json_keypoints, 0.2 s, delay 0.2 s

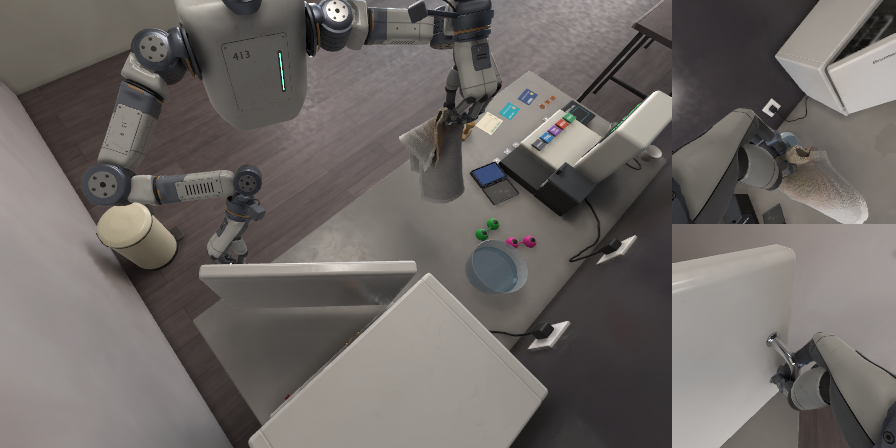R 436 -179 191, 54 9 -84, 16 -99 0, 0, tips 13 48 121, 21 50 125, 8 55 126, -12 45 119, -28 49 109. L 374 315 462, -1 0 -100, -100 0 1, 0, tips 16 -37 124, 22 -51 126, 3 -48 125, -12 -47 122, -28 -49 110. Camera 722 -90 929, -40 20 -89, 36 93 5
{"right": {"points": [371.8, -189.7, 291.5, 434.7, -169.2, 190.9, 437.9, -188.9, 190.8], "thumb": [12.9, 48.0, 120.5], "index": [21.1, 50.3, 125.1], "middle": [7.8, 54.9, 125.7], "ring": [-11.5, 44.8, 119.3], "little": [-27.9, 49.2, 109.2]}, "left": {"points": [374.6, 315.5, 582.1, 363.9, 315.2, 462.1, 383.9, 315.1, 462.0], "thumb": [15.7, -37.3, 124.0], "index": [22.0, -50.9, 125.9], "middle": [3.0, -48.4, 124.5], "ring": [-12.5, -46.7, 122.0], "little": [-27.6, -48.5, 109.7]}}

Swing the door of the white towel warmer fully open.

{"right": {"points": [361.4, -188.0, 291.5, 424.6, -168.5, 190.9, 427.4, -188.3, 190.8], "thumb": [20.9, 79.8, 99.7], "index": [18.8, 27.2, 112.5], "middle": [5.2, 40.2, 117.8], "ring": [-11.9, 43.0, 119.1], "little": [-27.8, 49.1, 109.2]}, "left": {"points": [374.3, 314.3, 582.7, 363.5, 314.1, 462.7, 383.5, 314.0, 462.6], "thumb": [21.5, -80.8, 98.1], "index": [18.0, -22.9, 110.5], "middle": [5.4, -36.8, 117.7], "ring": [-12.4, -46.6, 122.0], "little": [-27.5, -48.5, 109.7]}}
